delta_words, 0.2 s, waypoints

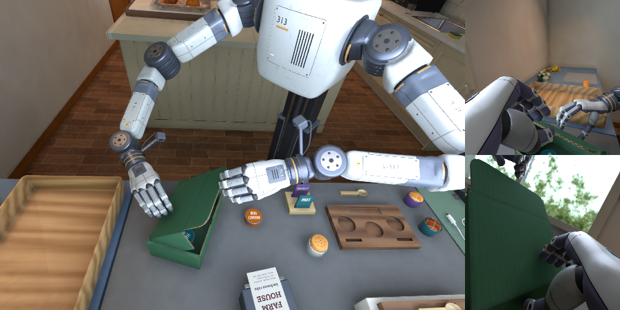R -140 596 385, 50 75 -42, 30 -61 -73, 65, tips 15 7 124, 21 86 125, 4 86 125, -12 87 122, -28 89 109. L 28 440 363, -68 67 30, 68 43 59, 16, tips 15 -31 124, 21 -62 125, 4 -62 125, -13 -63 121, -28 -64 109. Base. Camera 696, 6 70 71, 100 -8 0

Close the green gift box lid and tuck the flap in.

R down 1 tipaway 0 close 1t500500500i500498501m500500500r500500500l500500500 L open 1t500500500i500500500m500500500r500500500l500500500 B500500500
